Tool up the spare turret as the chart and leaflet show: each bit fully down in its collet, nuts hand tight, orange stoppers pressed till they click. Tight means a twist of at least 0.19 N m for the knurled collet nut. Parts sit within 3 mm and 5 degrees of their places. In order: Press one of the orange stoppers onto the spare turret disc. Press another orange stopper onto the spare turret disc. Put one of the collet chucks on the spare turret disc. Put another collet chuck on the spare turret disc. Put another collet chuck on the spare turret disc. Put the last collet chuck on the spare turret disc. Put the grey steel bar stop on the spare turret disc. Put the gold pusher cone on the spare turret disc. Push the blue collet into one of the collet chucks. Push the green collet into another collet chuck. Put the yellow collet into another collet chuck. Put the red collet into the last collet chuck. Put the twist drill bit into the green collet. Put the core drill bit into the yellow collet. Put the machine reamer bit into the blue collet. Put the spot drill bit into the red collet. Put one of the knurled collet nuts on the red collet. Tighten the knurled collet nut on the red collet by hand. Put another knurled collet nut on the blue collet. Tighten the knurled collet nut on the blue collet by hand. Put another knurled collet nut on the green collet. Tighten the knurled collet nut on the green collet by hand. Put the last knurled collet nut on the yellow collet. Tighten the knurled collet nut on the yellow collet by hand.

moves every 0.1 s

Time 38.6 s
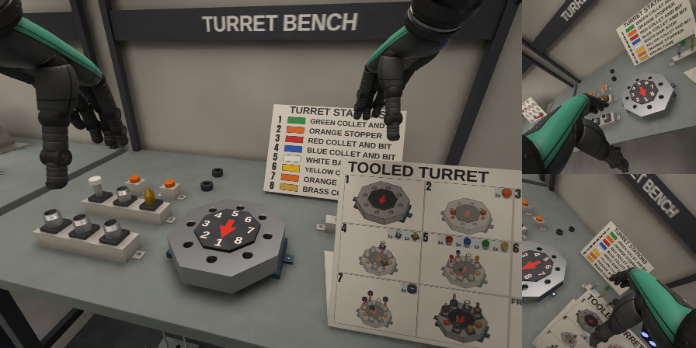C526 R544524348500600500497500600096t515488623i521606624m504606625r487607622l472604602e600521277 L453525317500600501502501400096t515512623i521394624m504394625r487393622l472396602e386516255 E499515

hold
R507501496502500500500
R517502490504500500500
R529504484506500500500
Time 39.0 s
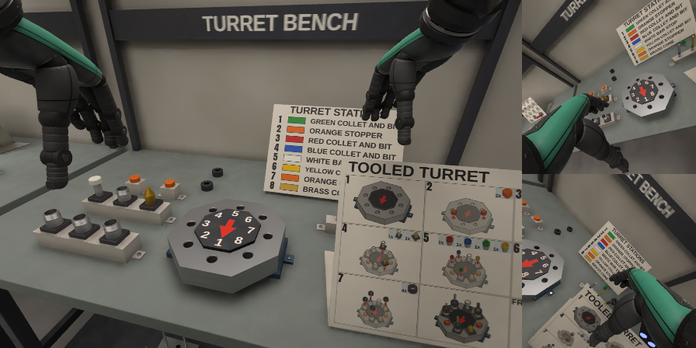C526 R549525345500600504497496600096t515488623i521606624m504606625r487607622l472604602e604523274 L453525317500600501502501400096t515512623i521394624m504394625r487393622l472396602e386516255 E499515

R538506479508500501500 L501499499
R544507476510500501500
R546507475510500500500
R545507476510500500500
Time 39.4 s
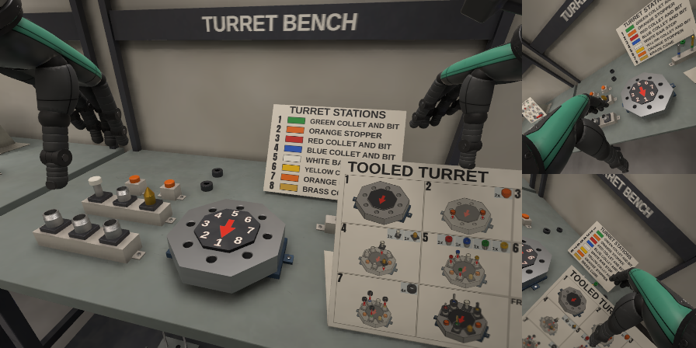C526 R567528337500598518497482598096t515488623i521606624m504606625r487607622l472604602e619530257 L453525317500600501502501400096t515512623i521394624m504394625r487393622l472396602e386516255 E499515

R544508476510500500500
R545508475510500500500
R546508475510500500500
R544507476510501500500
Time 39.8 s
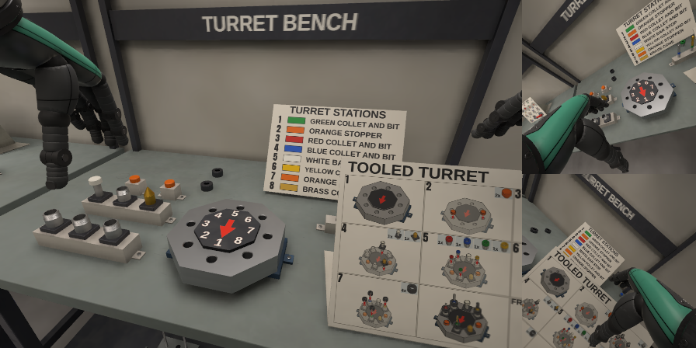C526 R583531328499595531497469595096t515488623i521606624m504606625r487607622l472604602e628535230 L453525317500600501502501400096t515512623i521394624m504394625r487393622l472396602e386516255 E499515

R541507478509501500500
R533506482507500501500e497507452
R523504488505500501500e496507469
R512502494
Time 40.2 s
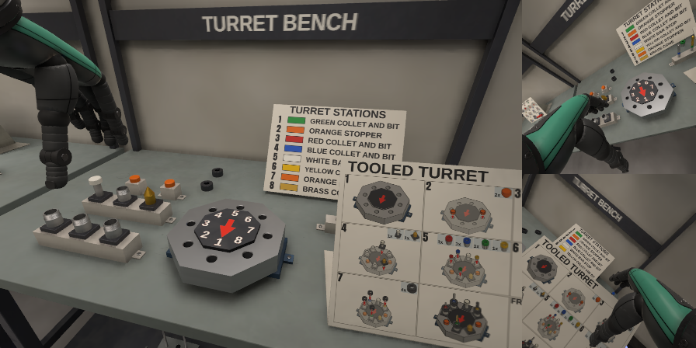C526 R597533321499591542498458591096t515488623i521606624m504606625r487607622l472604602e628538210 L453525317500600501502501400096t515512623i521394624m504394625r487393622l472396602e386516255 E499515

R505501498
hold
R500500500500500500500
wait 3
Li501500500r500511501l500502501
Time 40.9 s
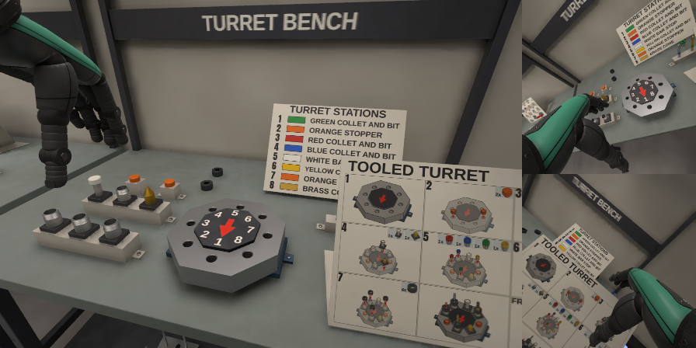C526 R598533321499591542498458591096t515488623i521606624m504606625r487607622l472604602e627538208 L453525317500600501502501400096t515512623i521394624m504394625r487393622l472396602e386515255 E499515

R500499499 Li502500500m501500500r500542494l502524507
Lm502500500r502564467l506554496
Li502500500r503552448l507562468
R500500500 Lr502524453l504539454
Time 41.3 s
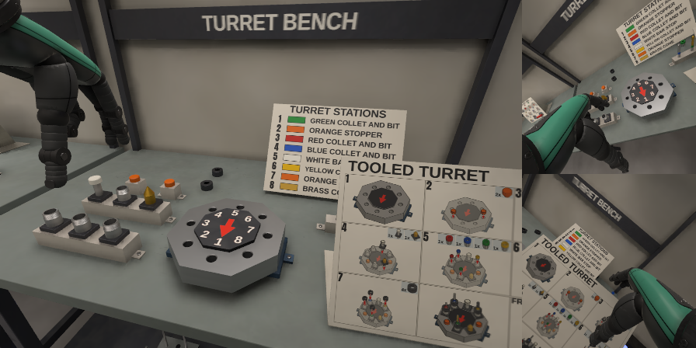C526 R598533320499591542498458591096t515488623i521606624m504606625r487607622l472604602e627538208 L453525317500600501502501400096t515512623i523394624m506394625r489457592l477449599e386515255 E499515

Ll502512462
Lr500500493
Lr500500498
Lr500500498l500500498 B502501498
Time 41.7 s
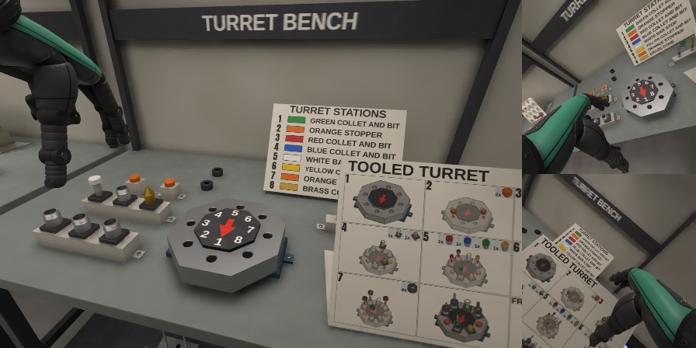C526 R598533321499591542498458591096t515488623i521606624m504606625r487607622l472604602e627538208 L453525317500600501502501400096t515512623i524395624m506394625r490460567l479461561e386515255 E499515

B507504494
B515508487
B523511481
B529514475
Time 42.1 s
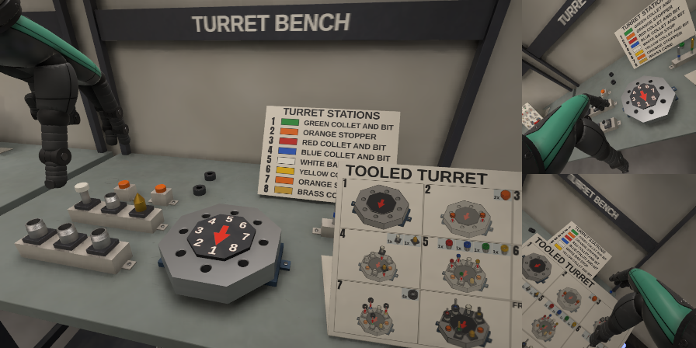C526 R598533321499591542498458591096t515488623i521606624m504606625r487607622l472604602e628538208 L453525317500600501502501400096t515512623i524395624m506394625r490460566l478461560e386516253 E499515

B534517471
B538519467
B541519465
B541520464
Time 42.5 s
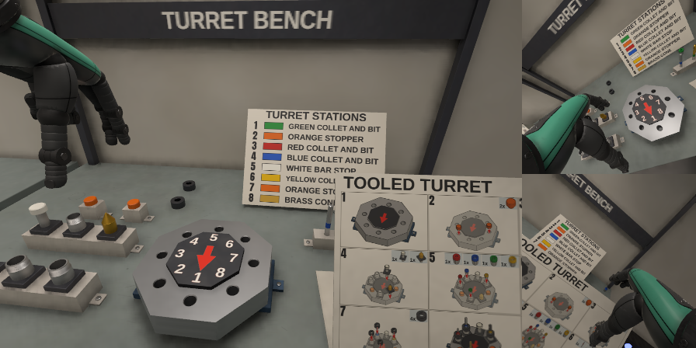C526 R598533321499591542498458591096t515488623i521606624m504606625r487607622l472604602e629538208 L453525317500600501502501400096t515512623i524395624m506394625r490460566l478461560e387516252 E499515

B541520465
B538518467
B534516471
B528514476
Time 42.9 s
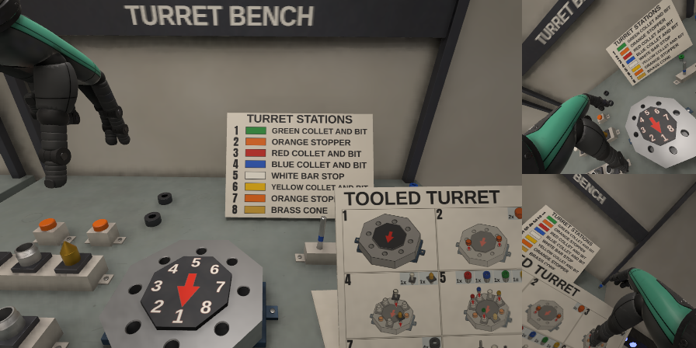C526 R598533320499591542498458591096t515488623i521606624m504606625r487607622l472604602e628538207 L453525317500600500502500400096t515512623i524395624m506394625r490460566l478461560e386515252 E499515

B522511481
B514507488
B507504494
hold
